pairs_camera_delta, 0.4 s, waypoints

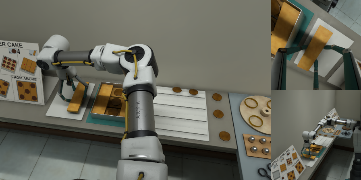R -290 26 989, 3 64 76, -99 -9 11, 67, tips 0 -42 200, 33 20 199, -33 20 198. Base. Camera 1610, -2 -64 -77

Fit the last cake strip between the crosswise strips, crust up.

position x=+62 y=-16 z=-34 rotation rx=+0.1 ry=+0.3 rz=+0.4 grip=-15 thumb thumb_x=+0 thumb_y=+4 thumb_z=+0 index index_x=-2 index_y=-3 index_z=+0 middle middle_x=+2 middle_y=-3 middle_z=+0
